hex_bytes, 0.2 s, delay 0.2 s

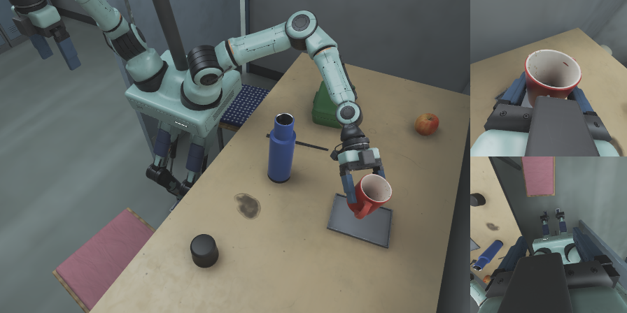R -445 399 677, 0 100 0, -86 0 51, 94. L 313 697 450, 12 49 -86, -98 -11 -19, 78. Camera 845, -3 76 65, 100 4 0

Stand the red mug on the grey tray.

8008008008008008000007647EB84C80B805810420
